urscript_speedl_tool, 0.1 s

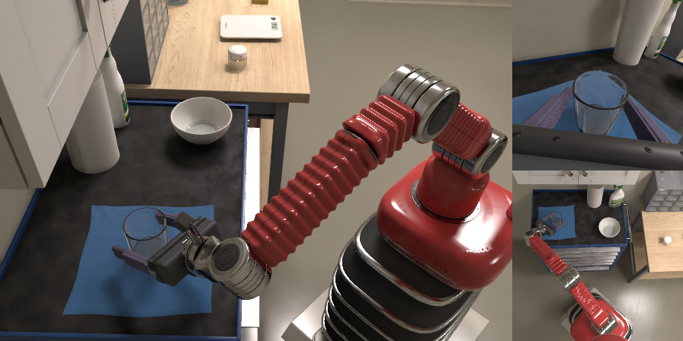R -196 742 585, -71 42 56, 62 0 78, 99. Camera 787, 2 69 72, 100 -3 0

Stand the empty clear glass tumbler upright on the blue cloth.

speedl(in_tool([0.000, -0.005, -0.046, 0.00, 0.00, 0.00]), a=5)
rq_move(1)
